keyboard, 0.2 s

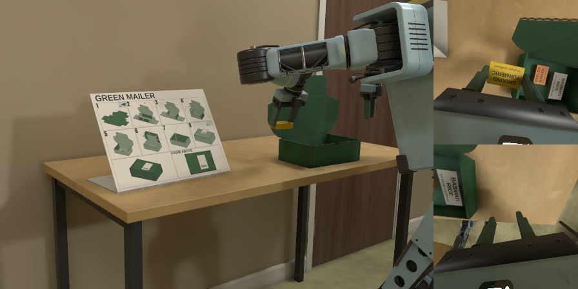R 597 219 1859, 1 100 1, 59 -1 81, 44. L 231 226 1660, -21 93 31, 84 1 55, 68. Base. Camera 379, 0 18 98, 100 -1 0

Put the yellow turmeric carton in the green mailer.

L> d44 f10 w10 x3
